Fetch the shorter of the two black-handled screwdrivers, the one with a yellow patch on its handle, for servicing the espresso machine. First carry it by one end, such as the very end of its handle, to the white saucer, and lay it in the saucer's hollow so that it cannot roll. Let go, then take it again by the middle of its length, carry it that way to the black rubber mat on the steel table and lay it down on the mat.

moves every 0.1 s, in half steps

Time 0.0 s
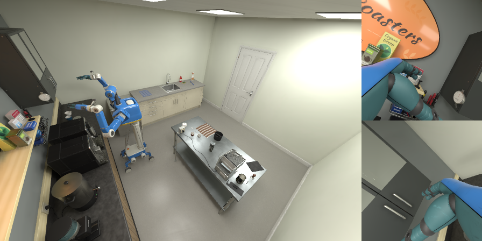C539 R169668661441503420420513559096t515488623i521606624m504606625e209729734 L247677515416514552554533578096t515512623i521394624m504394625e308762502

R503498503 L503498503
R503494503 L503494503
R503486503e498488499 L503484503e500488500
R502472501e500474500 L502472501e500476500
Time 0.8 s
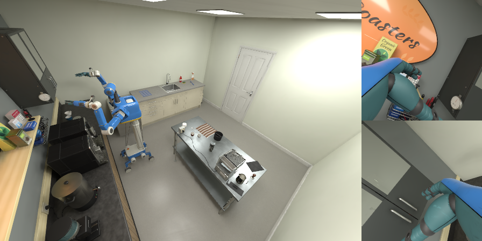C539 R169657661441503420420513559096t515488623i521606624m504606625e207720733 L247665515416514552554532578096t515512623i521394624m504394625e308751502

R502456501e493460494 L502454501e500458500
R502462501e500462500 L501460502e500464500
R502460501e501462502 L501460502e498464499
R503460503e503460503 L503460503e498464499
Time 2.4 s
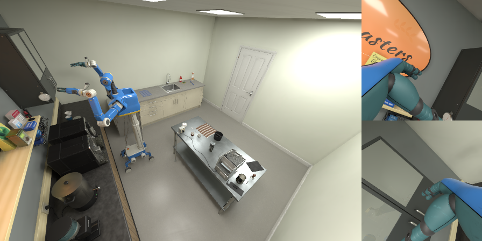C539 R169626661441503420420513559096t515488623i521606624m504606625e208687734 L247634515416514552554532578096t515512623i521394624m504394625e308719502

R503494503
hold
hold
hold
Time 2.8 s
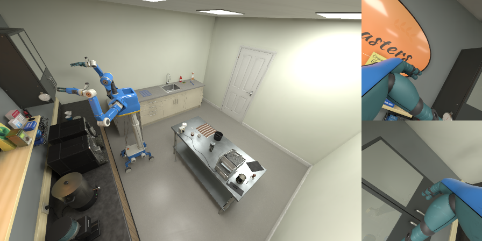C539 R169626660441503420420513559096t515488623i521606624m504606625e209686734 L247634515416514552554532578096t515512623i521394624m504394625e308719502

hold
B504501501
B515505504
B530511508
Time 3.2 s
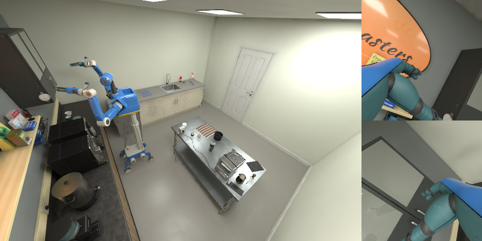C539 R168625659441502419420513558096t515488623i521606624m504606625e206686732 L247633514415514552553533578096t515512623i521394624m504394625e307719500

B542516511
B546517512
B543516511
L496506478 B533512509
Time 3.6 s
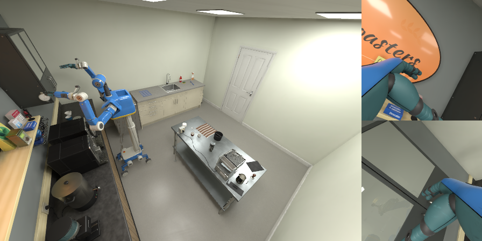C539 R151627634444504417418513556096t515488623i521606624m504606625e191686713 L235635491414514549551532580096t515512623i521394624m504394625e300719485

B518506505
hold
hold
hold
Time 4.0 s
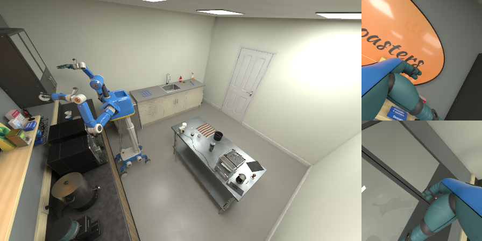C539 R154625631444503417418512555096t515488623i521606624m504606625e189686709 L238634490414513549550532580096t515512623i521394624m504394625e299719481

hold
hold
hold
hold
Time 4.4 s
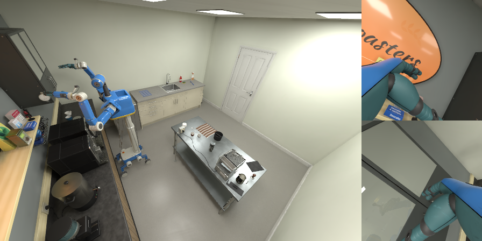C539 R151626634445503417418513555096t515488623i521606624m504606625e188686709 L236634493414514548550532580096t515512623i521394624m504394625e299719481

hold
hold
hold
R520508496502498501500t500502501i500498501m500498500 L514492515
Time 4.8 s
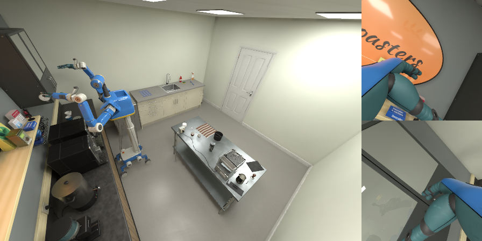C539 R153626632445503417418513555096t515488623i521606624m504606625e188686708 L238634490414514549550532580096t515512623i521394624m504394625e299719481

R513526471507496498500t500512501i500488501m500488500
R509542442509494497500t500511501
R509548423511492497500t500513500i500488500m500488500
R516554413511490497500t500511500i500489500m500488500
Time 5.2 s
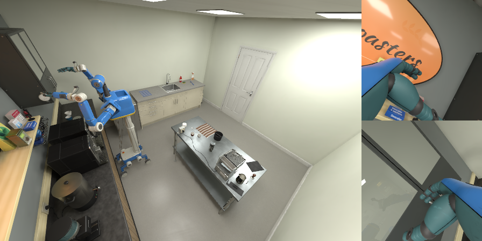C539 R155635620448510415416511552076t515502624i521592625m504593625e183686703 L236634491414514548550532580096t515512623i521394624m504394625e299719481

R527556410513488498500t500513500i500488500m500488500
R535554412511488497500t500514500i500488500m500488500
R536554415511488497500t500512500i500489500m500488500
R534556414511488497500i500496500m500498500e461492436
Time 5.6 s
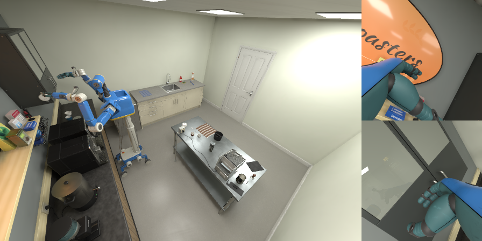C539 R161647602456518412412508546046t515517624i521577626m504578625e174685692 L237634491414514548550532580096t515512623i521394624m504394625e299719481

R528558414511488497500t500501500i500496500m500496500
R525560411511488497500t500502500i500496500
R520562412511488497500t501513498i500488498m500492499
R522560413511490497500t500504499i500496499m500498499
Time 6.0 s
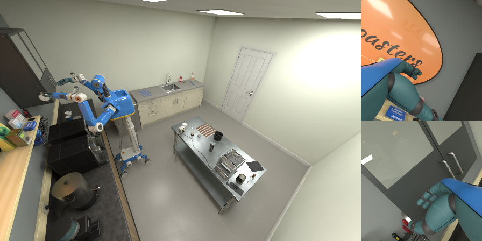C539 R166660584463525411408507540033t516524624i521569625m504574625e166684678 L237634491414514548550532580096t515512623i521394624m504394625e299719481

R524562415509490497500t500498500i500503500m500499500 L501498502
R525562416509490498500e479504423
R523564417511490499500
R520562418511492499500
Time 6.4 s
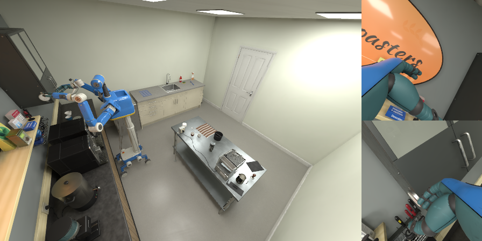C539 R170673566469532411406505534040t515519624i521575625m504575625e162685662 L237634491414514548550532580096t515512623i521394624m504394625e299719481

R517566417509494497500
R512568418509498498500
R508572419511498499500e497518420
R501572421510502501500e500518425
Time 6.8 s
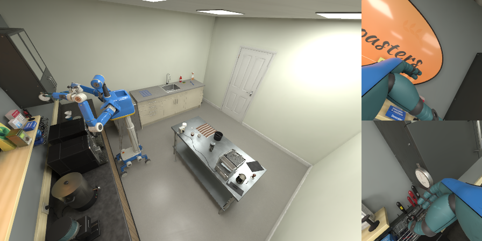C539 R172688548471539413406504533041t515519624i521575625m504575625e160689645 L237634490414514548550532580096t515512623i521394624m504394625e299719481

R494570423508504500500e504524426
R480568427508508500500e504528430
R463566430508512500500e506528437
R444556437506514502500e505528449
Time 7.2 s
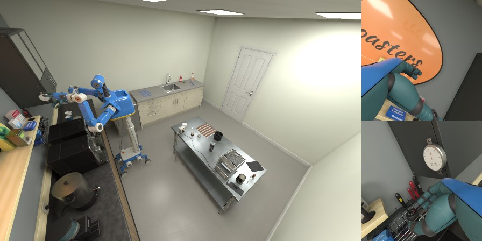C539 R166702533465544417408501539041t515519624i521575625m504575625e160693630 L237634490414514548550532580096t515512623i521394624m504394625e299719481

R427546443506514502500e506524458
R413532451504514501500e505520470
R405522455504512499500e504520474
R404512458502510499500e505516476
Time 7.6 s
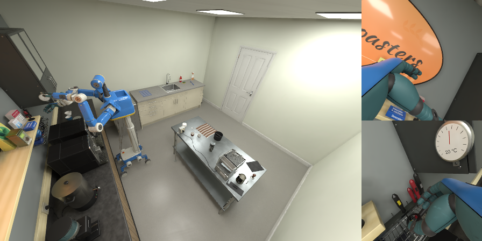C539 R149709522458547423412499548041t515519624i521575625m504575625e161698624 L237634490414514548550532580096t515512623i521394624m504394625e299719481

R409506462501508498500e507510477
R418500467
R431496471500502500500
R448494480500502500500
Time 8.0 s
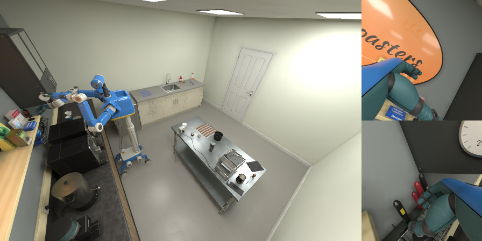C539 R133711514456548424414499550041t515519624i521575625m504575625e162700619 L237634491414514548550532580096t515512623i521394624m504394625e299719481

R462494487
R478494496
hold
hold
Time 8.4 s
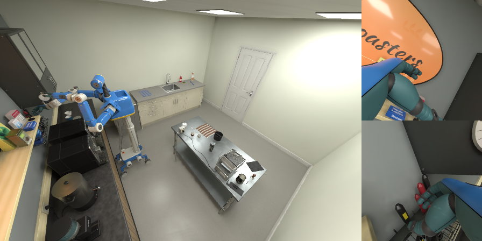C539 R129710512455548425414500551041t515519624i521575625m504575625e163701618 L237634490414514548550532580096t515512623i521394624m504394625e299719481

hold
hold
hold
R502494507
hold
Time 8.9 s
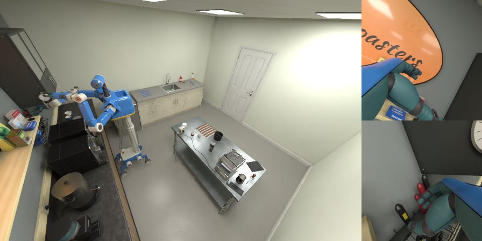C539 R129710513455548425414500551041t515519624i521575625m504575625e163701618 L237634490414514548550532580096t515512623i521394624m504394625e299719481

R502494507
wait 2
R499498504
R485502493
R472508483501500498500e508506480
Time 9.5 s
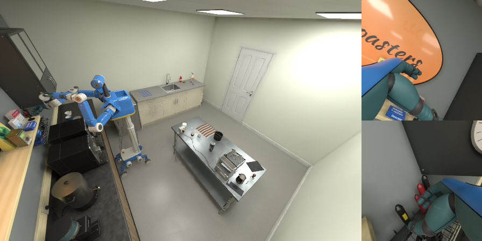C539 R128710512455548424414500551041t515519624i521575625m504575625e163701617 L237634491414514548550532580096t515512623i521394624m504394625e299719481

R459514475e512504474
R454514472
R457514468
R464510468
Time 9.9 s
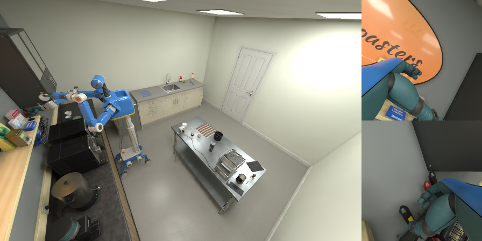C539 R119713506456549425414500551041t515519624i521575625m504575625e166702612 L237634490414514548550532580096t515512623i521394624m504394625e299719481

R471504470
R481500473
R487498479
R491498487
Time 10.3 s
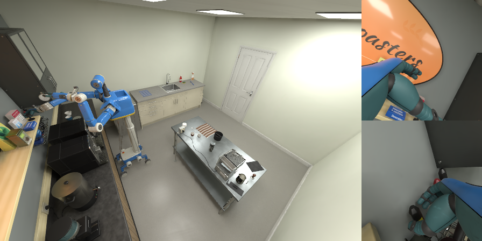C539 R115715499456549425414500551041t515519624i521575625m504575625e170704605 L237634490414514548550532580096t515512623i521394624m504394625e299719481

R495496496
hold
hold
Rt500505500i500495500m500495500
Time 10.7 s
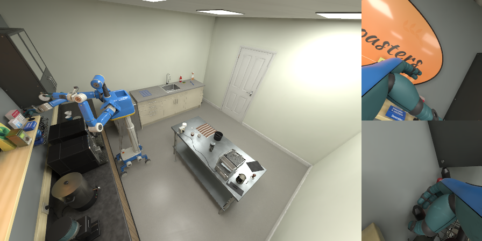C539 R114714498456549425414500551041t515519624i521575625m504575625e171704603 L237634490414514548550532580096t515512623i521394624m504394625e299719481

R500498506
Ri500495500m500495500
Rt500504500i500495500m500495500
Rt500503500i500495500m500495500
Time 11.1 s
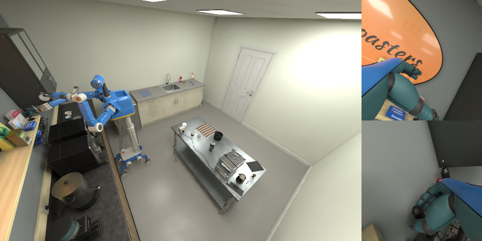C539 R114715498456549425414500551030t515524624i521569625m504569625e171704603 L237634491414514548550532580096t515512623i521394624m504394625e299719481

Rt500503500i500495500m500495500
Rt500504500i500495500m500495500
Rt500504500i500495500m500495500
Rt500504500i500495500m500495500
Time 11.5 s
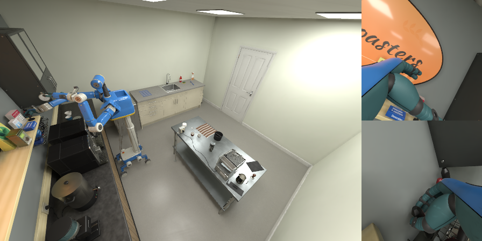C539 R114715498456549425414500551021t516527624i521563625m504563626e171704603 L237634490414514548550532580096t515512623i521394624m504394625e299719481

Rt500501500i500499500m500499500
Rt500507498i500496498m500498498
Rt501514496i500493497m500497498
R501496504t501518494i499490496m500495497
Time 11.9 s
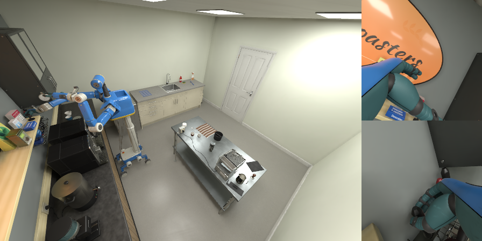C539 R114715498456549425414500551019t515528624i521562625m504562625e171704603 L237634491414514548550532580096t515512623i521394624m504394625e299719481

R501484504t501517495
R503472505i499490497m500494498
R503456505
R502446507
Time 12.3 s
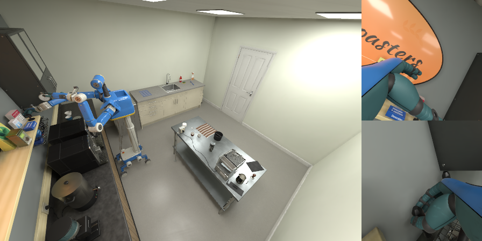C539 R114711498456549425414500551018t515529624i521562625m504562625e172702603 L237634490414514548550532580096t515512623i521394624m504394625e299719481

R502434507
R508432509e518464489
R529440521e503462511
R549456538
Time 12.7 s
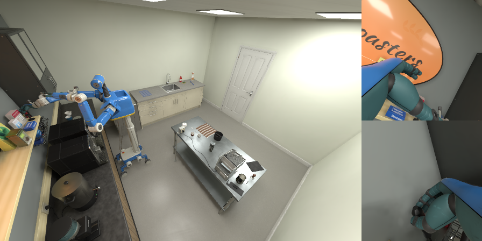C539 R116698499456549425414500551018t515529624i521562625m504562625e173695603 L237634490414514548550532580096t515512623i521394624m504394625e299719481

R558474549
R558488549
R551496545
R542500536
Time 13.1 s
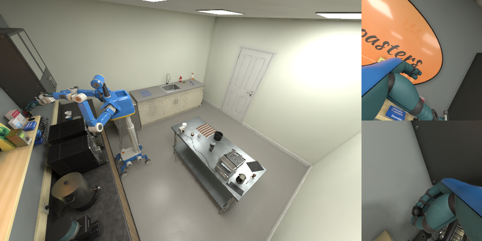C539 R127695507455548425414500551018t515529624i521562625m504562625e168693612 L237634491414514549550532580096t515512623i521394624m504394625e299719481

R525500520
R512498508
hold
hold
